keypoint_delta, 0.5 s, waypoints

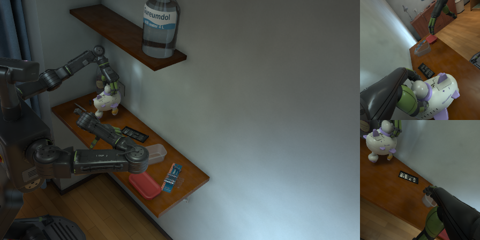R -208 1114 1158, -2 100 4, 72 -1 69, 96, tips 14 -26 114, 21 121 114, 4 121 116, -13 122 112, -28 117 92. L -251 1078 1531, 1 100 -1, -76 1 64, 44, tips 14 -17 124, 24 -77 126, 6 -75 124, -10 -43 56, -22 -42 50. Base. Camera 1271, 9 62 78, 99 -14 0

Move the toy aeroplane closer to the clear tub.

R500500499t502499499i500501500m500501500r500500500l500501499 L504505398506500466504499532t504462487i498524494m500515496r500500500l500500500
